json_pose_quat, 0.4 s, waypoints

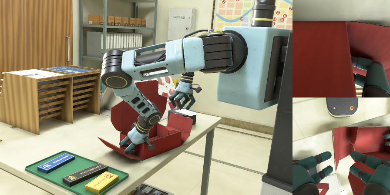R 460 -170 143, 1 17 -98, 4 98 17, 38, tips 19 -27 111, 19 27 111, -19 27 111, -19 -27 111. L 482 130 8, 48 -2 -87, 5 100 0, 0, tips 18 6 107, 19 -6 107, -19 -5 106, -19 7 106. Base. Camera -336 911 516, 67 -70 -23, -72 -70 5
{"right": {"position": [0.460, -0.170, 0.143], "rotation": [0.004, 0.022, 0.996, 0.087], "gripper": 0.038, "thumb": [0.019, -0.027, 0.111], "index": [0.019, 0.027, 0.111], "middle": [-0.019, 0.027, 0.111], "ring": [-0.019, -0.027, 0.111]}, "left": {"position": [0.482, 0.130, 0.008], "rotation": [0.250, 0.022, 0.968, -0.005], "gripper": 0.000, "thumb": [0.018, 0.006, 0.107], "index": [0.019, -0.006, 0.107], "middle": [-0.019, -0.005, 0.106], "ring": [-0.019, 0.007, 0.106]}, "base": [0.000, 0.000, 0.000]}

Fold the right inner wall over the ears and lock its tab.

{"right": {"position": [0.457, -0.227, 0.088], "rotation": [0.006, 0.022, 0.988, 0.155], "thumb": [0.019, -0.027, 0.112], "middle": [-0.019, 0.027, 0.112], "ring": [-0.019, -0.027, 0.112]}, "left": {"position": [0.482, 0.131, 0.003], "rotation": [0.252, 0.022, 0.968, -0.005], "thumb": [0.019, -0.004, 0.099], "index": [0.019, 0.009, 0.094], "middle": [-0.019, 0.009, 0.092], "ring": [-0.019, -0.008, 0.096]}}
